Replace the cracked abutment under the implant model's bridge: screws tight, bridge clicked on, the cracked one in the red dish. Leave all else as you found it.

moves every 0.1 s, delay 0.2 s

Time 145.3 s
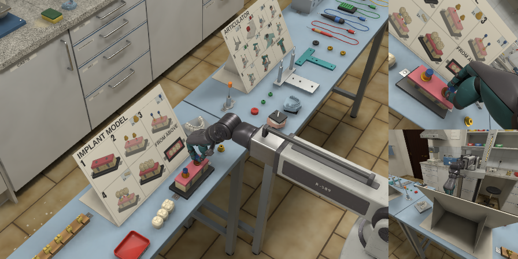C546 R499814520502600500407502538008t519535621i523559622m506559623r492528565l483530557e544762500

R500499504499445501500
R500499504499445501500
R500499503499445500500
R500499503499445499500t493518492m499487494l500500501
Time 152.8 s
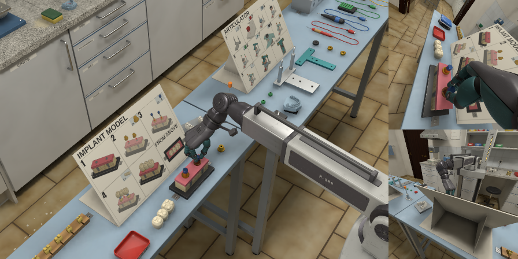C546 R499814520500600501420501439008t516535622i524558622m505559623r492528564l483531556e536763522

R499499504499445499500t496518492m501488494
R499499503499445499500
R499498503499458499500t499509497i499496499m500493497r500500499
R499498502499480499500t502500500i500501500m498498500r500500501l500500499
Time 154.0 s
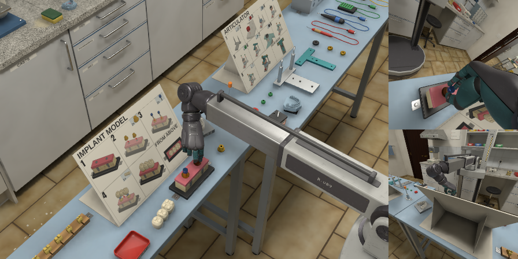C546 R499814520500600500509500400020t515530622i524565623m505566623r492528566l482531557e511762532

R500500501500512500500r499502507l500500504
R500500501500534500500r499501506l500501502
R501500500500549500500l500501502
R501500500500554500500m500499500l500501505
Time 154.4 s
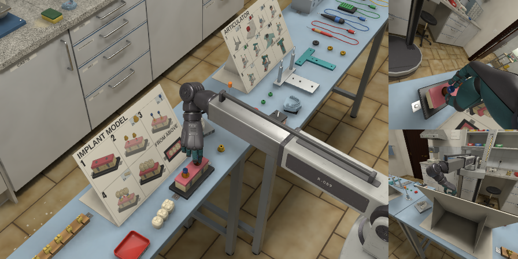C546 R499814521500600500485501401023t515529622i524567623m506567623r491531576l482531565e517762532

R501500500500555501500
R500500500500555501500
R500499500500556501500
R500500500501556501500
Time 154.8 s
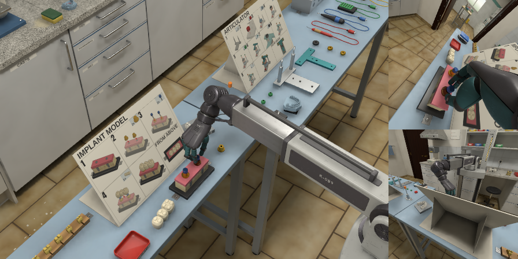C546 R499814520501600500418501443023t515529622i524567623m506566623r491531578l482532569e536762522

R500500500501555501500
R500500500501554501500
R500500500501555500500
R499500500501555500500
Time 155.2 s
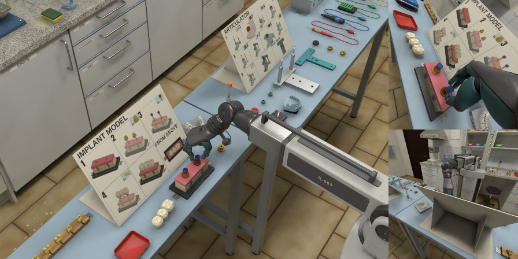C546 R499814520501600499403501523023t515529622i524567623m506566623r491531578l482532569e545762503

R499499500501555500500
R499499500502555500500
R499500500502555500500
R499500501501555499500
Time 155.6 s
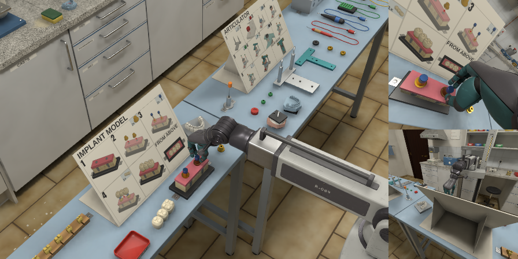C546 R499814520500600498451502587023t515529622i524567623m506566623r491531578l482532569e537762486

R499500501501555499500
R499499501501555499500
R499500501500555499500
R499500501500555498500
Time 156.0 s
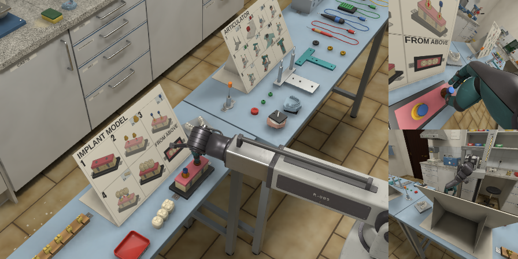C546 R499814520499600499531501595023t515529622i524567623m506566623r491531578l482532569e517762483

R499500500499555498500
R499500501499555499500
R500499502499542499500
R500499502499520499500
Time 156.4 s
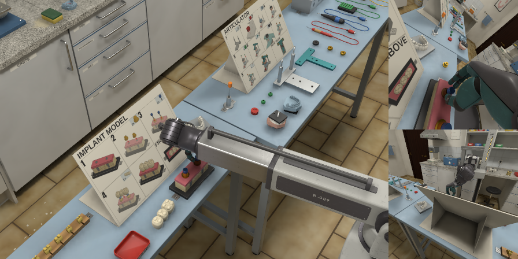C546 R499814520498600500591501541023t515529622i524567623m506566623r491531578l482532569e498762494

hold
R500500500
hold
hold
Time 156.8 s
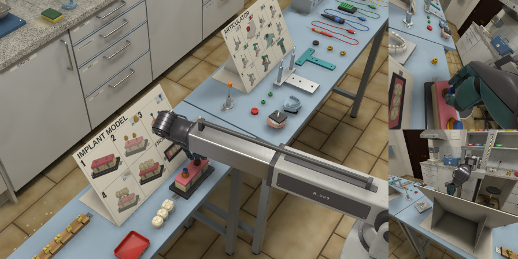C546 R499814520499600500597501525023t515529622i524567623m506566623r491531578l482532569e495762499

Rt500501500i500497500m500498500
Rt500504500i500493499m500495500
Rt500504500m500495500
Rt500504500i500495499m500495500
Rt500499500m500495500
Rm500499500
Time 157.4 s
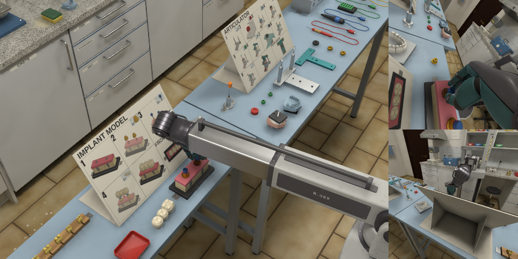C546 R499814520499600500597501525014t515532622i524560622m506561623r491531578l482532569e495762499

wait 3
Rt500505499i500503501m500496499
Rt501512497i499499500m500493498r501499497l501500498
Rt501511497r501499496l502499496
R500500501500497500500t501510497i500497499m500492497r501499496
R500500501500478500500t500511496i500497499m499491496r500499496l501499496
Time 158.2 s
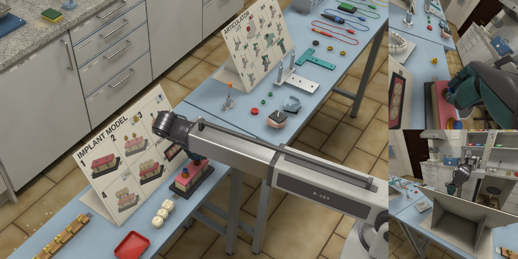C546 R499814520499600500597501525012t516533622i523559622m506560624r492530576l483532567e495762499

R500500501500457500500t501514496i500496499m499490496r500499496l501499496
R501500501500447500500t501516494i499496499m499489495r500499496l501499496
R501500501501445500500t500517493i499495499m500488495r500499496l501500496
R501500501501445500500t499520492i499494498r500499496
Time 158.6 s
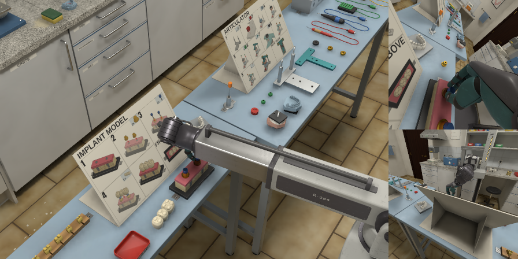C546 R499814520500600499570501571010t517534622i523558622m506558623r492529572l484530562e504762488

R501500501501445501500t499522491i499493498m500488495r500499496l500500498
R501500502501445501500t498522491m499488494r500499496l500500498
R501500502500445501500r500500496
R501500502500446501500l500501499
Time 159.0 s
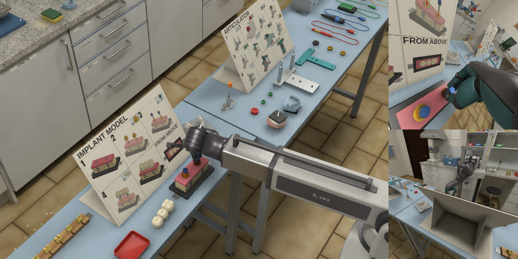C546 R499814520501600499495501600009t518534622i523558622m506558623r492528568l484530558e525762482

R502500502500446501500
R502500503500445501500
R501500503500445501500t496520491i498492498r500501498
R501500503500446502500
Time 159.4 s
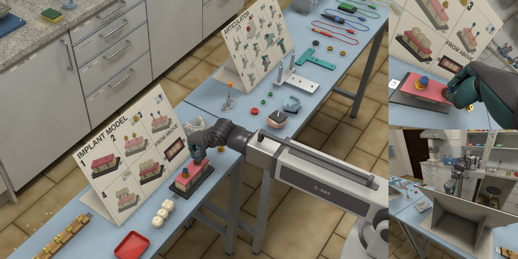C546 R499814520502600500423502564008t519535622i524559622m506558623r492528566l483531557e541762491

R501500504499446502500
R501499504499445501500
R500499504499445500500t494519491r499500498
R500499504499445500500
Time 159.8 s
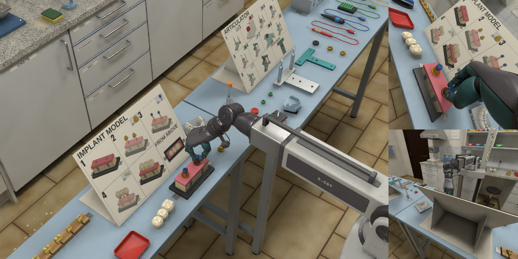C546 R499814520501600501401501487008t519535621i523559622m506558623r492529565l483531556e543762510

R500499504499445500500
R500499504499445500500
R500499504499445499500
R499499503499446499500
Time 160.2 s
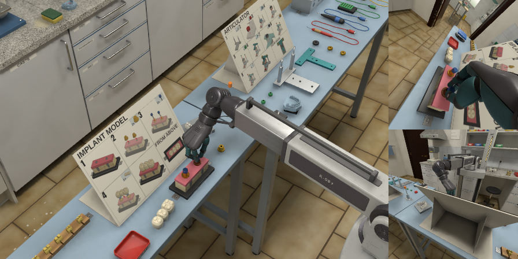C546 R499814520500600502443501418009t517536621i523559622m506559623r492529565l483531556e530762527

R499499503499449499500t496514494i499493498m500489495
R499499503499468499500t499505498i500498499m500496498r500500499
Rt501500500i500501500m500499500r501500500l501500500
R499499502500498499500t501499500m500500499r499500500l500500499
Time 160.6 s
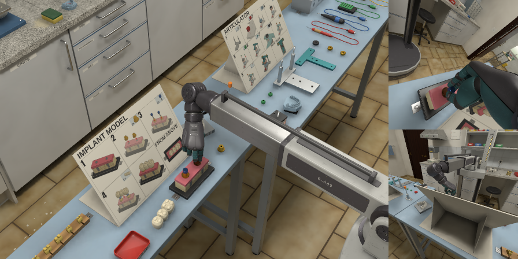C546 R499814520499600500507500400010t516535621i523559622m506561624r492529565l483531556e512762532

Ri499501500r499500500l499500500
Rt500499500m500500499l500500501
Rt500497500i500502500m500502500
Rt499495500i500505500m500505499r500500503l501499504
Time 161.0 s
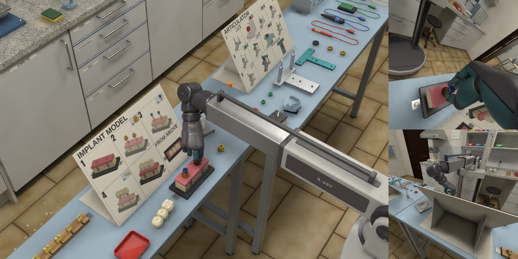C546 R499814520500600501509501400013t517534621i523562623m506563624r491529565l482531556e511762532

Ri500505500m500505499r500501507l500500508
Rt499497500m500502499r500501505l500500506
R500500500500504500500i501501500r500501503l500501509
R501500500500523500500m501499500r500501503l500501506
